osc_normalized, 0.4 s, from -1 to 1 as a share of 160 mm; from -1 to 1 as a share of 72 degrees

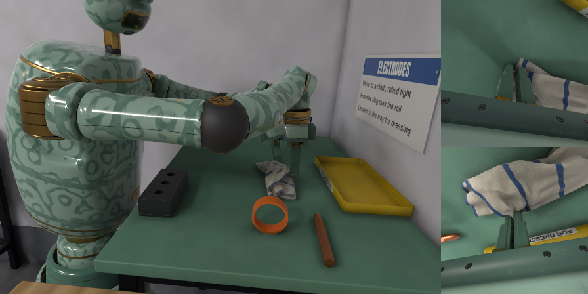R 600 -48 916, 8 0 -100, 11 99 1, 3. L 581 118 876, 27 0 -96, 15 -99 4, 7. Base. Camera 446 -752 1184, -5 95 -30, 100 6 3

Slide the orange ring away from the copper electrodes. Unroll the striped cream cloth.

[0.000, 0.000, 0.000, 0.000, 0.000, 0.000, 0.90, -0.037, -0.009, 0.144, 0.000, 0.000, 0.000, 0.93, 0.000, 0.000, 0.000]
